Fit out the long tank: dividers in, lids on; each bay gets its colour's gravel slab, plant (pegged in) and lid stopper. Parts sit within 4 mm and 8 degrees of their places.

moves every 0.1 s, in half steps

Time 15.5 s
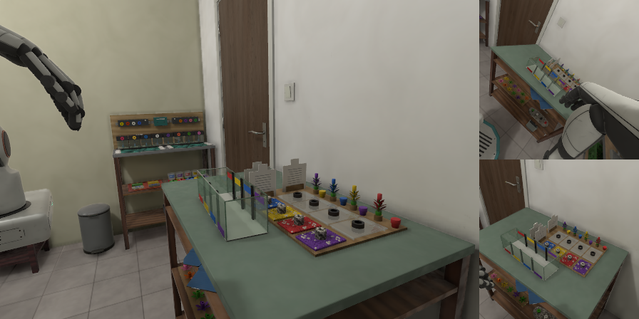C511 R402508364500600501583500555136t521485675i530648677m506649678r482650673l460647646e321435428

hold
B502497499
B506490496
R503500500 B513481492
B519471488
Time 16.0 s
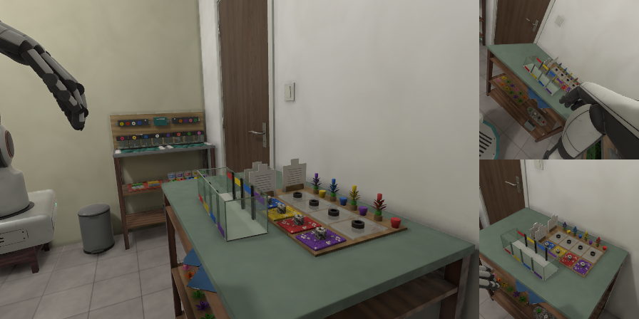C511 R407507361500600500584500554136t521484675i530648677m506649678r482650673l460647646e326435426

B525462484
B528456481
B532451479
B534447478
B536443477
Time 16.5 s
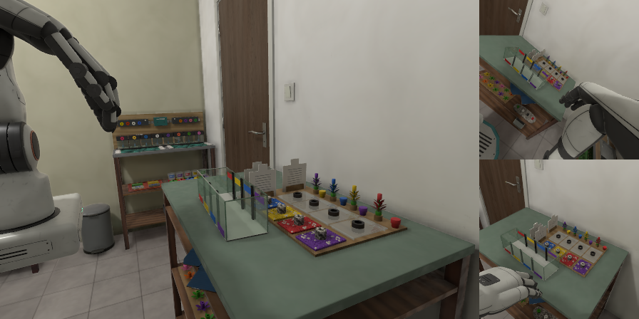C511 R432508341500600500588500548136t521484675i530648677m506649678r482650673l460647646e354435413

B535444477
B534446477
B532450479
B529455481
B524462484
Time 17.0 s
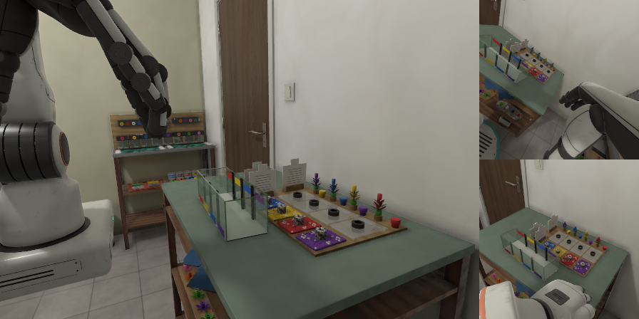C511 R456508318500600501591500540136t521484675i530648677m506649678r482650673l460647646e385435396

B520469487
B515478490
B509488494
hold
hold
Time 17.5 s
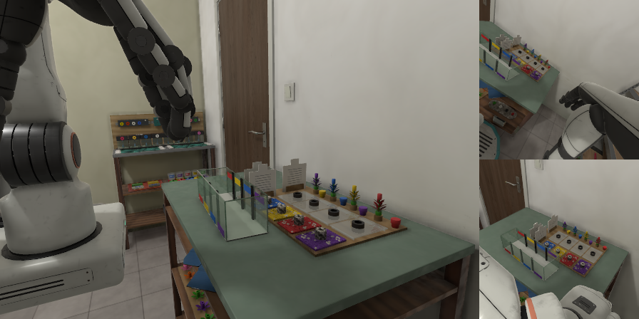C511 R463508311500600501592500538136t521484675i530648677m506649678r482650673l460647646e396435389

hold
hold
hold
hold
Ri501500500r500491501l500499501
Ri502500500m502500500r500454496l502475509
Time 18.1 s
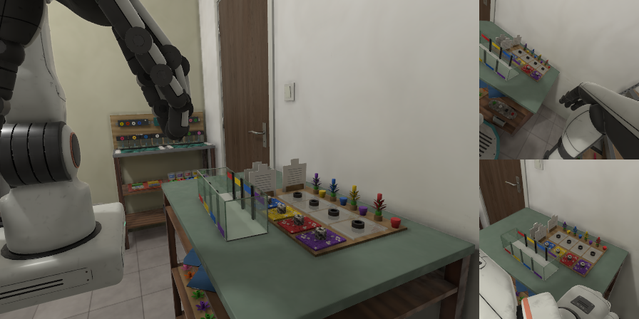C511 R462508312500600501592500538136t521484675i530648677m506649678r482650673l460647646e396435389

Ri503500500m503500500r502414462l507431500
Rr503423433l510412463
Rr503458429l507438436
Ri501500500r501491458l503478441
Rr501499486l500499471
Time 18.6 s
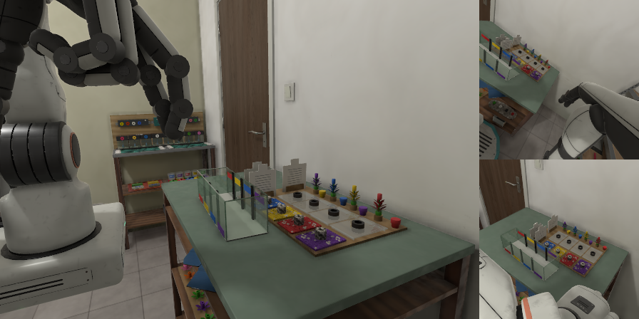C511 R462508311500600501592500538136t521484675i533648677m509649678r486558598l469554595e396435389

Rr500500497l501500495
R511502512500496500500t500505501i500492501m500495500r500500498l501500497
R529508534499490499500t500510501i500487501m500489500r500500498
R549514557498484496500t500511501i500486500m500488500
R562516571500480494500t500513500i500489500m500488500
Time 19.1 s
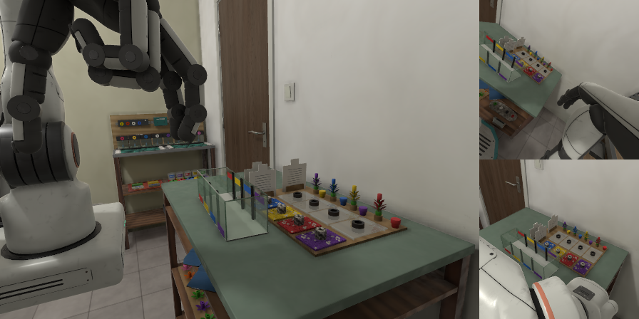C511 R468509318501600500590499544122t522494676i533635678m508639678r486557594l470555585e393436390

R567518578498478493500t500513500i500488500m500488500
R569520582498478493500t500513500i500487500m500488500
R566518583499478492500t500513500i500488500m501488500
R564518584499476492500t500512500i500488500m501488500
R560520586499476492500t500511500i500488500m500488500
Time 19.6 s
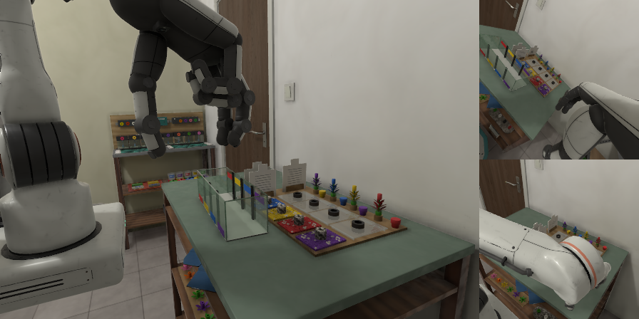C511 R485514337504600498580498560088t522511677i533619678m509623678r486557594l470555585e387436387

R559520590499476492500t500510500i500488500m500488500
R556520590501476490500t500510500i500488500m500488500
R554522590501474490500t500509500i500488500m500488500
R551522591501476490500t500509500i500488500m500488500
R548520593501476490500t500509500i500488500m500488500
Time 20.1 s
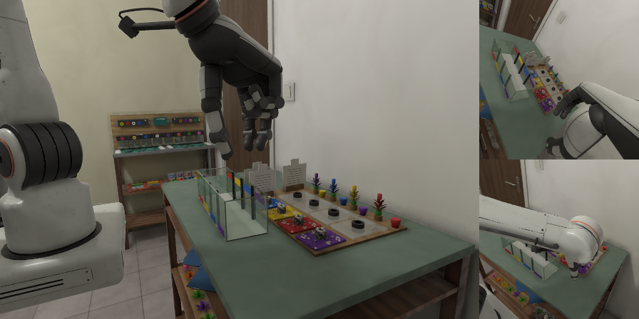C511 R502520363511599498562495579051t521528677i533597678m509602678r486557594l470555585e388435379

R543520597499476492500t500510500i500488500m500488500
R541520595499476492500t500510500i500494500m500488500
R538520598501474490500t500510500i500495500m500495500
R536522598501474490500t500511500m500494500
R533520599501474490500t500502499i500497499m500498499
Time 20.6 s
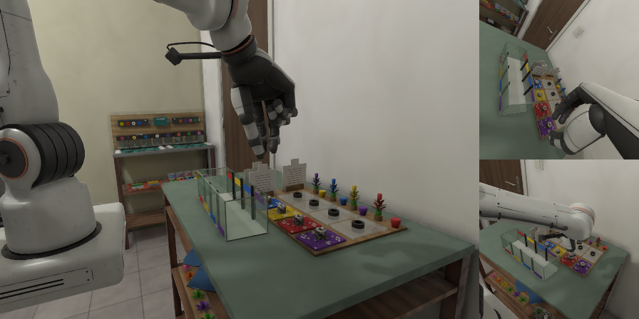C511 R512526387516599498543495590025t522541677i533586678m509588678r486557594l470555585e396434373

R529520600501474493500t501510497i499493498m500491497r500501497l500501497
R523520601501476493500t500503500i500499500m500499500r500501500l500500499
R522522602502476491500t500507499i500498500m500497500r500500499l500500499
R519522602502474491500t501515496i499494498m499495498r500500497l501500497
R516520602501474493500t499499501i500502501m500502501r500500501l501500501
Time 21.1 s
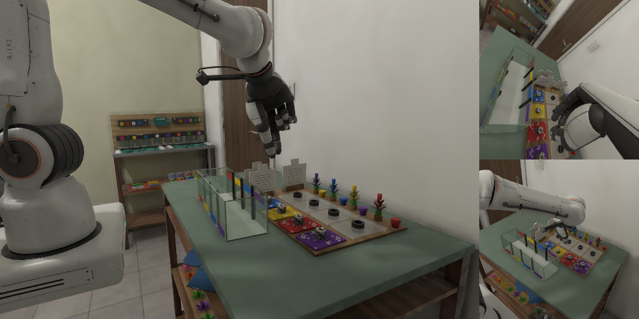C511 R520532414521598501521494598011t522550675i533582678m509583677r486557593l470555584e409434373

R513520605501474493500i501504501r500500502
R509520604501476493500
R505520606501476493500l500500501
R503520602501476493500
R500520602501474493500
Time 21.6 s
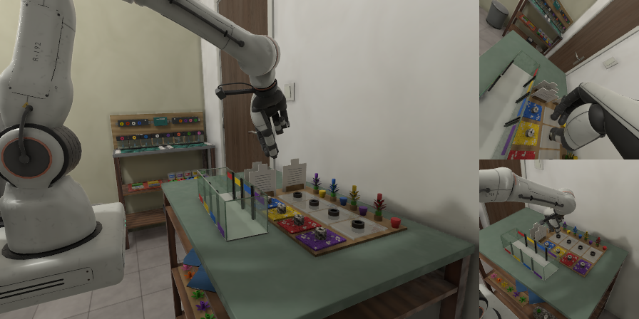C511 R523538446526596505496496600015t521549677i534585678m509585678r486557594l470555585e423436379

R496520604501474493500
R492518605501476493500
R491518604501478493500
R489518603501476493500
R489518603501476493500
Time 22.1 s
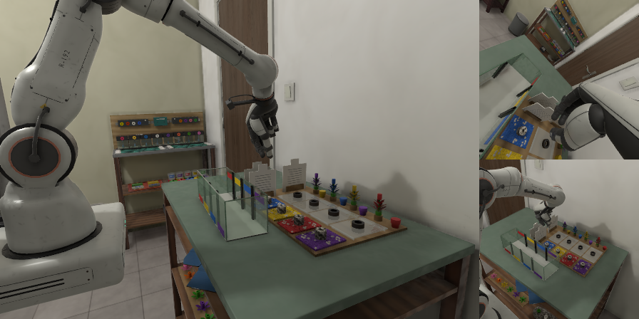C511 R522543471529595508476499597015t521548677i534585678m509585678r486557594l470555585e434441390

R490520590502480494500
R491524561503486497500
R493520532503490497500
R497510513
hold
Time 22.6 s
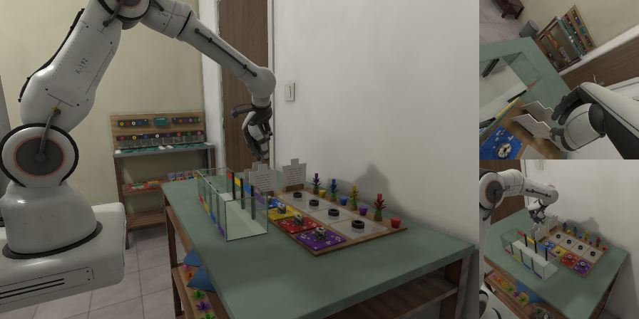C511 R520549489531594512462501592015t521548677i534585678m509585678r486557594l470555585e439446398

hold
hold
hold
hold
R498496496
hold
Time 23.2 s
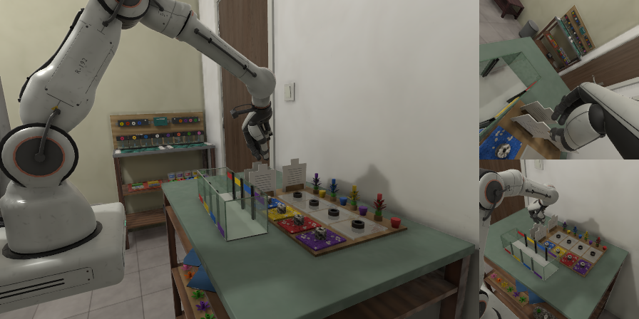C511 R520548489531594513462500592015t521548677i534585678m509585678r486557594l470555585e439445397

hold
hold
R495514493
R494530489
R495534490
R497528495
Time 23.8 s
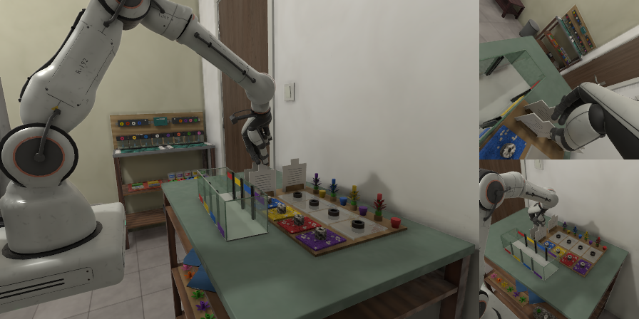C511 R519554488531594513462500592015t521548677i534585678m509585678r486557594l470555585e440446398

R497526497500498500500
R497522497
R500512497
R500502497
hold
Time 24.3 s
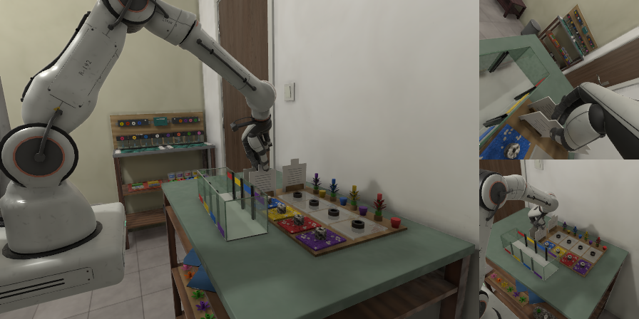C511 R519558488531594513461500592015t521548677i534585678m509585678r486557594l470555585e442447399

Rt500503500i500497500m500496500
Rt500506500i500495500m500494500
Ri500495500
Rt500505500i500494500m500494500
Rt500505500i500494500m500494500
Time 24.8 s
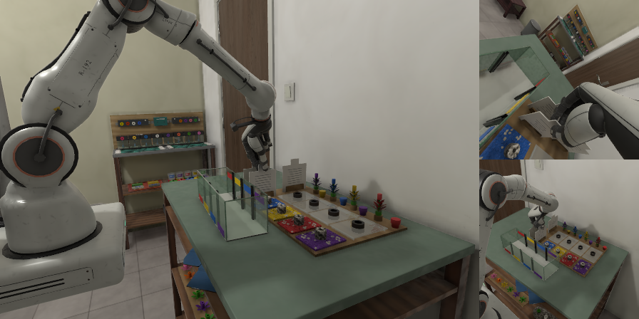C511 R519558488531594513461500592002t521555677i534578678m509578679r486557594l470555585e442447399

Ri500494500
Rt500502499i499499499m500499499
Rt501507497i499498498m500498497r500500498l500500498
Rt501511496i498497498m499496497r500500496l501500496
Rt502511496i499495498m499495497r500500496l501501496
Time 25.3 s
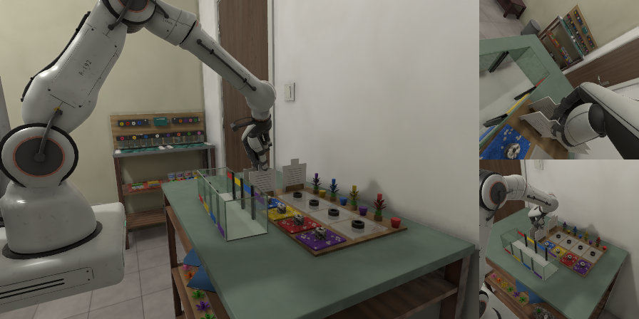C511 R519559488531594513461500592000t521556676i534577678m509577678r486557592l470555583e442447399

Rt501510497r500500496l501501496
Rr500500496l501501496
Rr500500496
Rm500495498r500501496l500501497
Rr500501496l500501497
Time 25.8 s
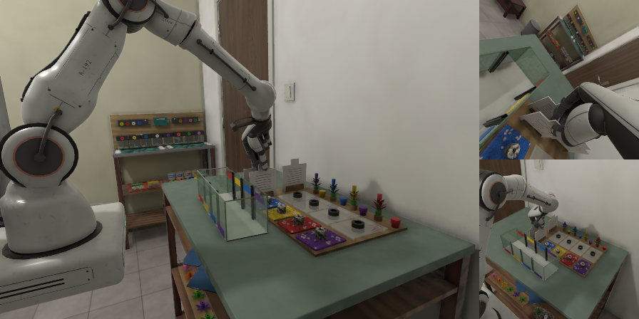C511 R519558488531594513461500592000t521556676i534576678m509576678r486558585l470557577e442447399

R497492497
R497468497r499501496l500501497
R497436497
R487412497
R476402494499502499500r500502498l500501498
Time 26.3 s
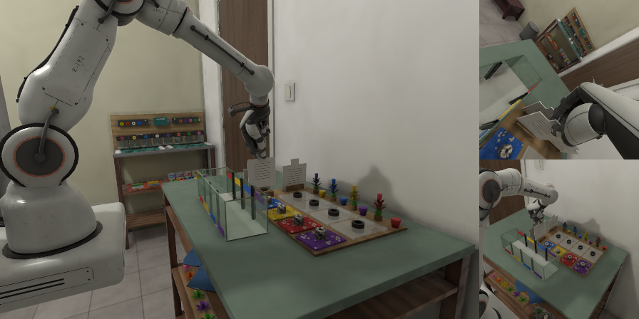C511 R517545488531594513461500592000t521557676i534576678m509576678r486559581l469558573e437444396

R466400494500502497500
R454404491500502497500
R436428488500502497500
R414450485500502497500
R401474485500504494500
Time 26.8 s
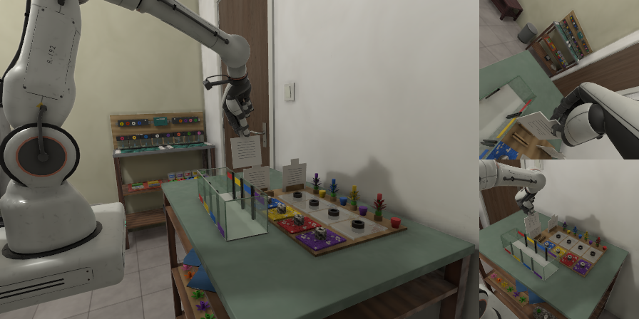C511 R500525485535593513464501593000t521557676i534576678m509576678r486560580l469559572e420436386

R394486484500504494500
R396492482498502496500
R400496483498502496500
R426508487500502497500
R457520491
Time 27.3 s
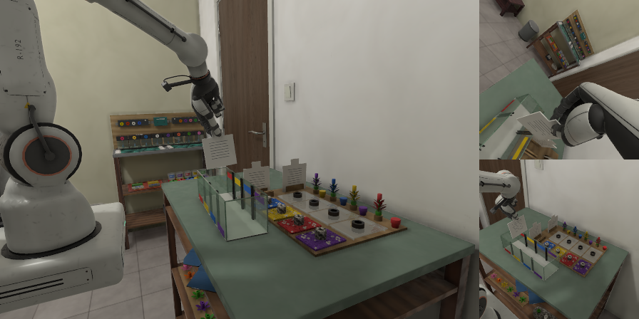C511 R477525482541591511466503594000t521557676i534576678m509576678r486560580l469559572e402433371

R483518495
hold
hold
hold
R499502499503500503500
